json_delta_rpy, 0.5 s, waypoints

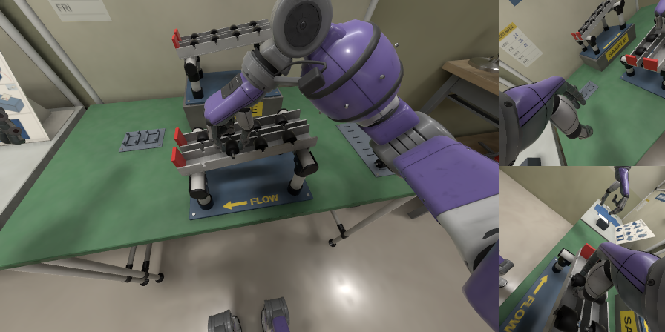R 419 -26 1026, 3 0 -100, 2 100 0, 14, tips 15 26 125, 15 64 126, 7 45 62, -10 43 56. L 409 330 1097, 0 0 -100, -96 29 0, 46, tips 15 -16 124, 24 -77 125, 7 -77 126, -10 -40 66. Base. Head -11 52. Camera 169 -15 1277, 60 -12 -79, -20 -98 0

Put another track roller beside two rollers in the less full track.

{"right": {"position": {"x": -0.1, "y": -0.8, "z": -9.5}, "grip": 0.00, "thumb": {"thumb_x": 2.0, "thumb_y": 14.0, "thumb_z": -4.0}, "index": {"index_x": 2.0, "index_y": -14.1, "index_z": -4.0}, "ring": {"ring_x": 0.0, "ring_y": 0.0, "ring_z": -0.1}}, "left": {"position": {"x": -0.1, "y": -0.1, "z": -0.1}, "grip": 0.48, "thumb": {"thumb_x": -0.1, "thumb_y": -0.3, "thumb_z": 0.0}, "index": {"index_x": -0.1, "index_y": 0.6, "index_z": 0.0}, "middle": {"middle_x": 0.0, "middle_y": 0.7, "middle_z": 0.0}, "ring": {"ring_x": 0.0, "ring_y": 0.0, "ring_z": -0.1}}, "head": {"pan": -0.1, "tilt": 0.0}}
